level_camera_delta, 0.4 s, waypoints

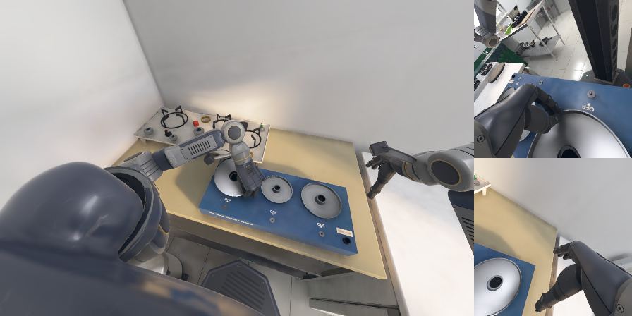R 401 402 254, 0 100 0, 47 0 88, 96, tips 15 -12 123, 21 106 124, 4 106 125, -13 107 122, -28 104 102. L 33 530 278, -2 100 4, -56 -5 83, 0, tips 15 -41 123, 24 -53 126, 6 -53 126, -10 -43 56, -22 -42 51. Base. Head 28 50. Camera 611, 0 77 64, 100 0 0

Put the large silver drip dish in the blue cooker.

R500500500 L500501500500500500500t500503501i500501500m501500500r500501500l500500500 B500500500 E499500
